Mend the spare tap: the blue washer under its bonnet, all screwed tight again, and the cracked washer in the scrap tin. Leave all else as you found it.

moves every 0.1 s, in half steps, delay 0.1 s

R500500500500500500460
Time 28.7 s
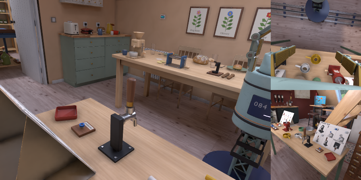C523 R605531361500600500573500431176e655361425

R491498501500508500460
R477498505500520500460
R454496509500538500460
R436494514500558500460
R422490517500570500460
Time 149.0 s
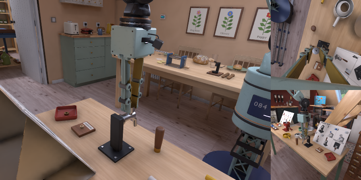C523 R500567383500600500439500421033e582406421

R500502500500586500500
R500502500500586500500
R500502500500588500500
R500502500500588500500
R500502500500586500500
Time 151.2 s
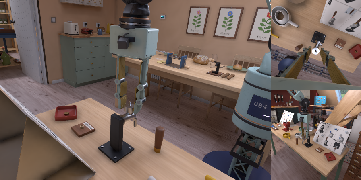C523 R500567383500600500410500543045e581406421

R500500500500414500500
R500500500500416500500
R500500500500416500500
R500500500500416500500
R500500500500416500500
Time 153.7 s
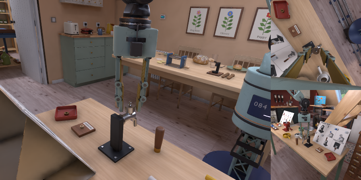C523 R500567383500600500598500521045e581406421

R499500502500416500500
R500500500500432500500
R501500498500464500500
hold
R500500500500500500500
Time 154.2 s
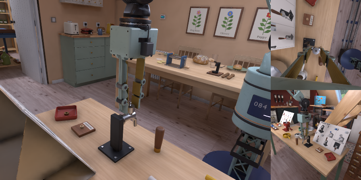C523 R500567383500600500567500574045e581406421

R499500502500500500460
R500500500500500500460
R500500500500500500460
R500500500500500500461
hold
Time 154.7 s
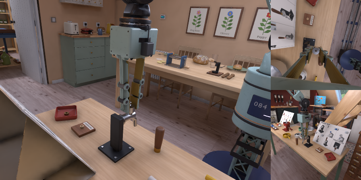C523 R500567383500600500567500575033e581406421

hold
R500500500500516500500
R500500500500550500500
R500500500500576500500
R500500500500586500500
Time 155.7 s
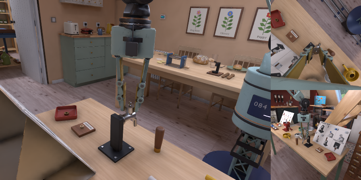C523 R500567383500600500599500483032e581406421

R500500500500588500500
R500500500500586500500
R500500500500586500500
R500500500500586500500
R498500499500586500500
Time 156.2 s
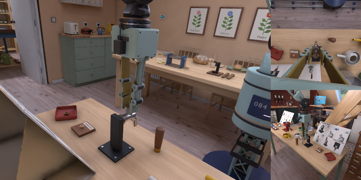C523 R500567383500600500558500419032e581406421

R498500499500586500500
R498500499500588500500
R500500500500588500500
R500500500500586500500
R500500500500586500500
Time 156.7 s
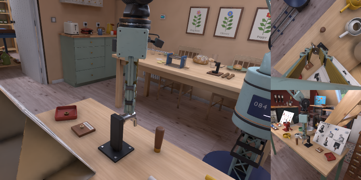C523 R500567383500600500484500401032e581406422

R500500500500588500500
R500500500500588500500
R500500500500586500500
R500500500500586500500
R500500500500586500500
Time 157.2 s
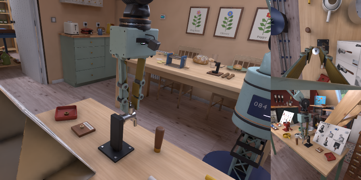C523 R500567383500600500419500442032e581406422

R500500500500586500500
R500500500500586500500
R500500500500588500500
R500500500500588500500
R500500500500588500500
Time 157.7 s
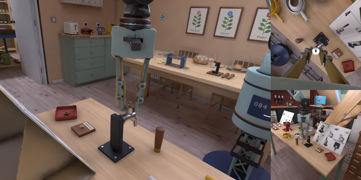C523 R500567383500600500401500516032e581406422

R500500500500588500500
R500500500500590500500
R500500500500580500500
R500500500500548500500
hold
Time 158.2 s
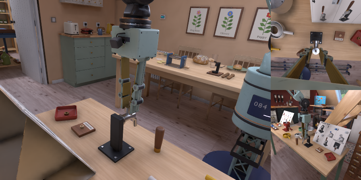C523 R500567383500600500436500577033e581406421

hold
R500500500500504500513
hold
R500500500500502500500
hold
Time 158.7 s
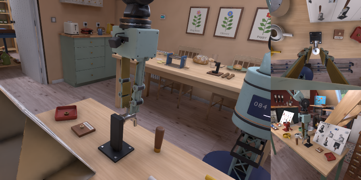C523 R500567383500600500438500579039e581406421

hold
R500492500500492500500
R500482500500480500500
R500472500500460500500
R500468500500440500500
R500466500500430500500
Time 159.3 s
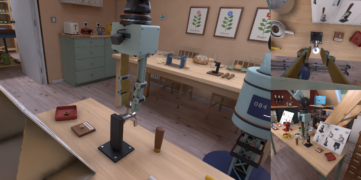C523 R500565383500600500431500572046e583405422

R500464500500426500500
R505468498501426498500
R512470496501426498500
R520478492500426500500
R526486492500426500500
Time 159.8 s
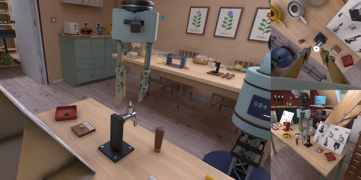C523 R501556382500600500401500517046e586400423

R531496490500426500500
R533500490501426498500
R534500488500426500500
R534504488500426500500
R533506490501426498500
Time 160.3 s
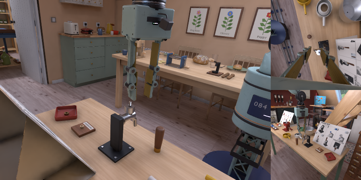C523 R509554380500600500416499446046e591396422

R531508490501428498500
R531512490501428498500
R531512490500426500500
R530514492500426500500
R529514491500426500500
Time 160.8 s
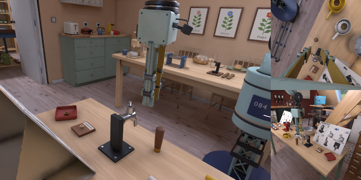C523 R516556377500600500461500408046e595394420

R529516491501426498500
R527518490501426498500
R526522492501432498500
R522526493500440500500
R515530495500458500500
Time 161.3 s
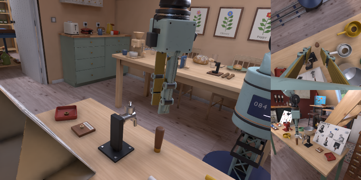C523 R524561375500600500532500405046e597394418

R509532499500478500500
R503530499
R500526500
R500518500
hold
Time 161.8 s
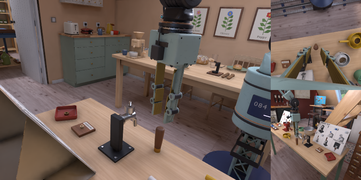C523 R526568374500600500550500414046e595397415

R500502500
hold
hold
hold
R500512500
R500528500
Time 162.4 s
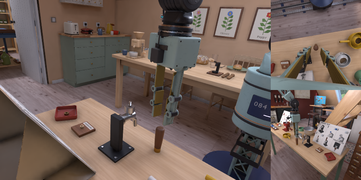C523 R526570374500600500550500413046e594397415

R500550500
R500564500
R500566500
R500556500
R500536500
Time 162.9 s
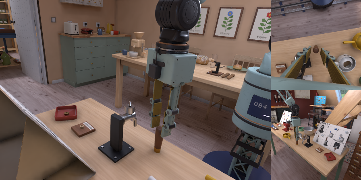C523 R526582374500600500550500413046e588405411

R500522500
R502510501
hold
R500500500
R500500500500498500460
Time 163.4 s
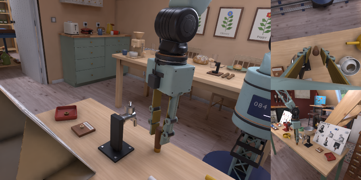C523 R526588374500600500550500413046e586408410

R500500500500498500460
R500500500500500500460
R500500500500500500460
R500500500500500500467
hold
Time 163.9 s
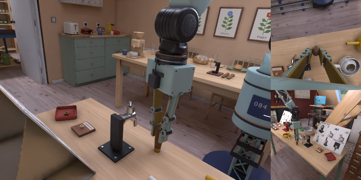C523 R526588374500600500551500414028e586408410

hold
hold
R500486500500488500500
R500472500500474500500
R499454502500454500500
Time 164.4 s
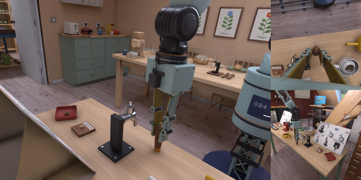C523 R526587374500600500553500415027e586407410

R500446500501438498500
R500440500501428498500
R498440499501426498500
R495442502500426500500
R492440504500426500500
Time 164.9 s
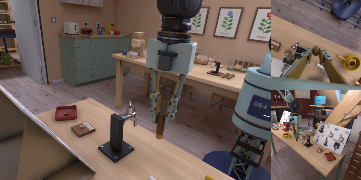C523 R526572374500600500592500461027e592399414

R490442503500426500500
R486442504501426498500
R482446504503426499500
R478446507500426500500
R474448508500426500500
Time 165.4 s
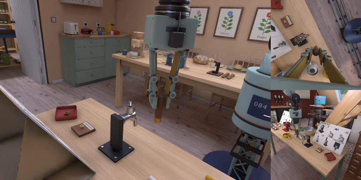C523 R523557375500600500596500527027e597393419

R471450509500426500500
R465454509500426500500
R462456512500426500500
R459460515500426500500
R454466516499426502500
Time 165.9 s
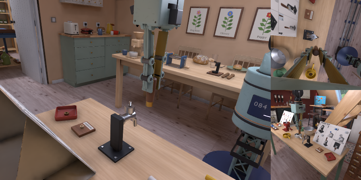C523 R514545378501600500559500581027e598390423

R450474516499426502500
R450482516499426502500
R452496515501428503500
R459508513501434503500
R474518508501450503500
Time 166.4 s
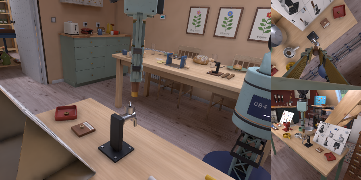C523 R502540382501600500496500600027e593393426

R490520503499470502500
R500518500499486502500
R502514501
R500510500
hold
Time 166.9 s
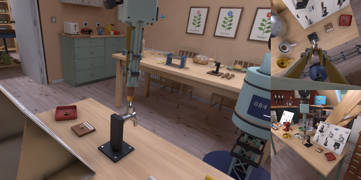C523 R500545383500600500477500597027e590396426

hold
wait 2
R503502499
R503504499
R500508500
R500512500
